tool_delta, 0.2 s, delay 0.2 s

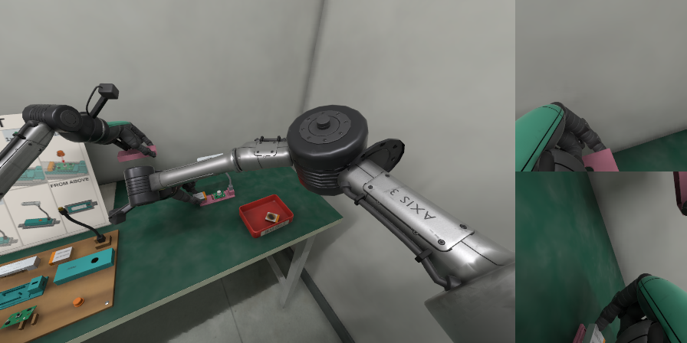R -165 412 415, 50 82 29, -45 -4 89, 14, tips 15 26 124, 15 65 125, 7 45 64, -10 42 57, -22 42 52. L -300 302 491, 53 81 25, 42 1 -91, 20, tips 16 -22 124, 15 -69 126, 6 -45 62, -10 -44 56, -22 -42 51. Base. Camera 446, 3 60 80, 100 -5 0

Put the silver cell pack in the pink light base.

R495503508500500503486t501505499i501494499m500500499r499501499l500500499 L501500500500500500485t502476494i503523492m500500500r500500500l500500500 B500500500
